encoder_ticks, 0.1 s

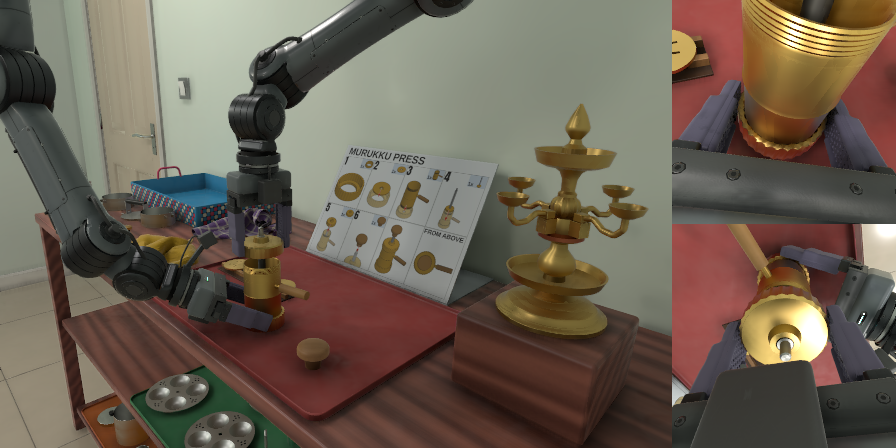R joints 59 21 -123 109 -55 -41 -73, 203 -99 153, 0 0 -100, -92 39 0, 73. L joints -6 1 -79 42 36 21 -156, 200 -95 28, 65 -64 -42, -70 -71 0, 73. Torso joints 742. Base. Camera -364 -581 401, 83 49 -28, 51 -86 1
2722,2288,646,3289,1421,1584,1215,73,1980,2065,1150,2523,2457,2281,278,73,742,0,0,2048

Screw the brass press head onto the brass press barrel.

2717,2289,642,3280,1432,1583,1203,62,1981,2064,1148,2524,2455,2279,275,63,742,0,0,2048
